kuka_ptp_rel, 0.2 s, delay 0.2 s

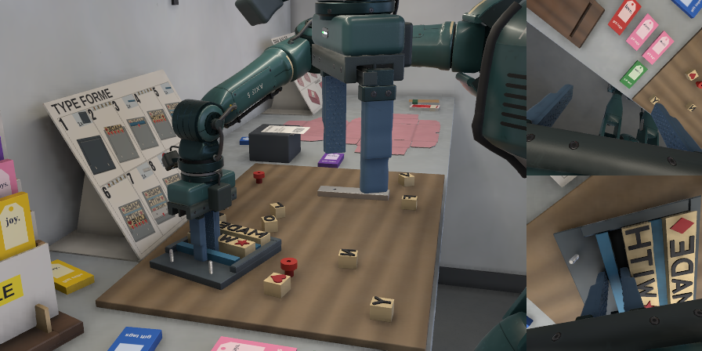R joints 93 18 -110 72 -81 72 85, 543 -93 37, 0 1 -100, -54 -84 -1, 19. L joints -21 125 41 118 126 -87 56, 353 270 288, 0 0 -100, 18 -98 0, 110. Torso joints 370. Base. Camera 407 775 430, 5 -95 -30, -100 -4 -3

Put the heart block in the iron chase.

R: PTP_REL {A1 1.04, A2 0.36, A3 0.42, A4 0.67, A5 0.48, A6 0.93, A7 0.16}
L: PTP_REL {A1 0.07, A2 -0.05, A3 0.00, A4 0.07, A5 0.00, A6 -0.02, A7 0.04}
